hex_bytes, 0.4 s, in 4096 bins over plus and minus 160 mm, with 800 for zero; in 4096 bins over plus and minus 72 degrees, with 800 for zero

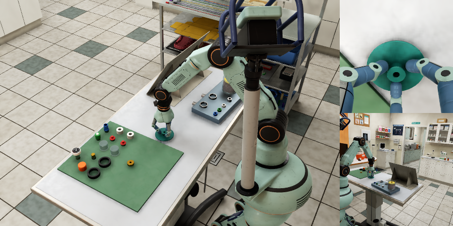R -30 1200 1282, 0 100 1, 100 0 -5, 31, tips 0 -22 147, 21 12 147, -21 11 147. Base. Camera 1225, 0 64 76, 100 0 0

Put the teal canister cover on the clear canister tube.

800800800800800800F038008737DC7967BD7E08827C27D6800800800
